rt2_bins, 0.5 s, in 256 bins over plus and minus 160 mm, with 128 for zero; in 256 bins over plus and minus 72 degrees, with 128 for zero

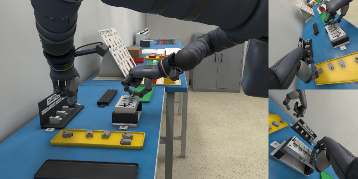R 491 -55 75, 48 -3 -88, 84 30 45, 0, tips 17 37 106, 19 53 107, 7 45 64, -10 42 57, -22 41 52. L 557 167 90, 0 0 -100, -56 83 0, 10, tips 18 -29 107, 17 -65 108, 6 -44 74, -10 -41 66, -21 -39 59. Base. Camera 73 739 331, 44 -86 -26, -89 -45 -1

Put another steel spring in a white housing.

0 132 129 127 117 162 126 255 128 128 128 128 128 128 128 128 128 128 128 128 128 128 128 128 128 128 128 128 128 227 128 128 128 128 128 128 128 128 128 128 128 128 128 128 128 128 128 128
